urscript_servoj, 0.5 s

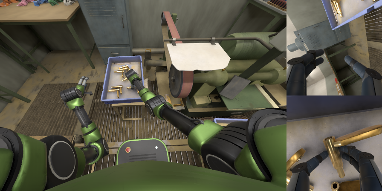R joints -26 43 44 -20 -55 -145, 700 51 502, -6 0 -100, -100 4 6, 30, tips 0 -23 144, 12 22 147, -12 26 147. L joints 25 5 121 0 -85 -40, 613 409 708, 96 0 -27, -25 43 -87, 51, tips 0 35 145, 12 -34 147, -12 -34 147. Torso joints 292. Base. Head -4 58. Camera 102 -3 1284, 53 -4 -85, -7 -100 0
servoj([-0.4551, 0.7535, 0.7630, -0.3535, -0.9624, -2.5297]) # right
rq_move(194) # right
set_thumb([0.000, -0.023, 0.144]) # right
set_index([0.012, 0.022, 0.147]) # right
set_middle([-0.012, 0.026, 0.147]) # right
servoj([0.4405, 0.0820, 2.1082, -0.0042, -1.4911, -0.7007]) # left
rq_move(151) # left
set_thumb([0.000, 0.035, 0.145]) # left
set_index([0.012, -0.034, 0.147]) # left
set_middle([-0.012, -0.034, 0.147]) # left
set_torso([0.292])
set_base([0.000, 0.000, 0.0000])
set_head([-0.0700, 1.0124])

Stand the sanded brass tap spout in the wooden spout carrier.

servoj([-0.4530, 0.7554, 0.7576, -0.3434, -0.9532, -2.5504]) # right
rq_move(173) # right
set_thumb([0.000, -0.032, 0.147]) # right
set_index([0.012, 0.026, 0.147]) # right
servoj([0.4401, 0.0827, 2.1071, -0.0046, -1.4911, -0.7005]) # left
set_head([-0.0714, 1.0120])
